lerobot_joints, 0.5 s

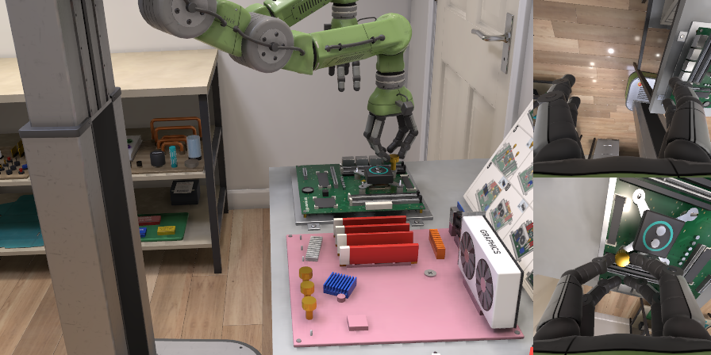R joints -35 27 22 42 145 107 -20, 527 111 68, 4 1 -100, -93 -35 -4, 18, tips 19 -16 146, 18 17 146, -18 9 144, -18 -9 144. L joints 24 -15 58 73 65 -154 139, 435 356 168, 0 0 -100, 13 -99 0, 126, tips 18 74 147, 18 -74 147, -18 -74 147, -18 74 147. Torso joints 787. Base. Camera 368 -1186 588, -8 91 -41, 100 7 -4
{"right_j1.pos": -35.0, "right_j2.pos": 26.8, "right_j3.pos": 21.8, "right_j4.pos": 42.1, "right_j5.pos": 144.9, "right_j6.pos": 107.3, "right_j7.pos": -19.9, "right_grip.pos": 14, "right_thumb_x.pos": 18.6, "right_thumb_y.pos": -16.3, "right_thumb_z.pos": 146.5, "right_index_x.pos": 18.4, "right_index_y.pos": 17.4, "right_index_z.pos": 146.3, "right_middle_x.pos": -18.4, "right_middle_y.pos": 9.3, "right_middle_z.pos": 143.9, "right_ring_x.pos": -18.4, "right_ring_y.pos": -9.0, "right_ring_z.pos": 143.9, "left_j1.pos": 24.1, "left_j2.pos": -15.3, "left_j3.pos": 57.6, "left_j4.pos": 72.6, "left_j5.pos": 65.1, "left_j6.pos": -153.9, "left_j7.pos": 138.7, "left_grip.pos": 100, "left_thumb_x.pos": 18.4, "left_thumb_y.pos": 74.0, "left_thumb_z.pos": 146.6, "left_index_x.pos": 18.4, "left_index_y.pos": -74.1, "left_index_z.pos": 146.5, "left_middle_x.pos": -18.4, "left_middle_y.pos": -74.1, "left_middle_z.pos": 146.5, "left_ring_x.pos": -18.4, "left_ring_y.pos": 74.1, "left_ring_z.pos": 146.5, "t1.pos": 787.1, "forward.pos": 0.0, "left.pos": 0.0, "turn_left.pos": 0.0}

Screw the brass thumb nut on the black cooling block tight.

{"right_j1.pos": -34.0, "right_j2.pos": 34.6, "right_j3.pos": 12.7, "right_j4.pos": 41.9, "right_j5.pos": 144.2, "right_j6.pos": 106.3, "right_j7.pos": 47.0, "right_grip.pos": 2, "right_thumb_x.pos": 18.8, "right_thumb_y.pos": -10.6, "right_thumb_z.pos": 144.5, "right_index_x.pos": 18.4, "right_index_y.pos": 8.5, "right_index_z.pos": 143.3, "right_middle_x.pos": -18.4, "right_middle_y.pos": 8.6, "right_middle_z.pos": 144.1, "right_ring_x.pos": -18.4, "right_ring_y.pos": -8.5, "right_ring_z.pos": 144.0, "left_j1.pos": 24.1, "left_j2.pos": -15.3, "left_j3.pos": 57.7, "left_j4.pos": 72.6, "left_j5.pos": 65.1, "left_j6.pos": -153.9, "left_j7.pos": 138.7, "left_grip.pos": 100, "left_thumb_x.pos": 18.4, "left_thumb_y.pos": 74.0, "left_thumb_z.pos": 146.6, "left_index_x.pos": 18.4, "left_index_y.pos": -74.1, "left_index_z.pos": 146.5, "left_middle_x.pos": -18.4, "left_middle_y.pos": -74.1, "left_middle_z.pos": 146.5, "left_ring_x.pos": -18.4, "left_ring_y.pos": 74.1, "left_ring_z.pos": 146.5, "t1.pos": 787.1, "forward.pos": 0.0, "left.pos": 0.1, "turn_left.pos": 0.0}
